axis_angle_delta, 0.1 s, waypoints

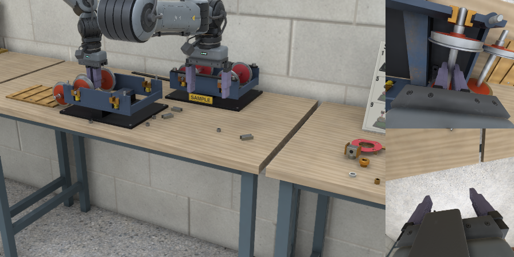R 159 -247 210, 0 0 -100, 0 -100 0, 94. L 362 313 88, 0 0 -100, 0 100 0, 15. Base. Camera -991 -812 638, 81 43 -39, 47 -88 0

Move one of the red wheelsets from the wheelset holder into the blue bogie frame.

right position: 0.1 0.1 0.0; rotation: 0.98 0.06 0.21 0.3
left position: 0.2 0.1 0.5; rotation: 0.15 -0.09 -0.98 0.4; gripper: 0.7
base: 0.0 0.0 0.0
